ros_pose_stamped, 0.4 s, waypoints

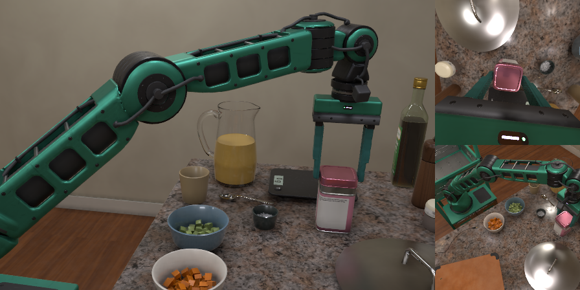R 910 330 126, 0 0 -100, -100 0 0, 81. Camera 786 -543 491, -15 93 -34, 99 16 1
pose: {position: {x: 0.9103, y: 0.3298, z: 0.1263}, orientation: {x: 0.707, y: -0.708, z: -0.001, w: 0.000}}
gripper: {position: 0.0807}

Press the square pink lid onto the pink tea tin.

pose: {position: {x: 0.9109, y: 0.3299, z: 0.1175}, orientation: {x: 0.707, y: -0.707, z: 0.000, w: 0.000}}
gripper: {position: 0.0707}
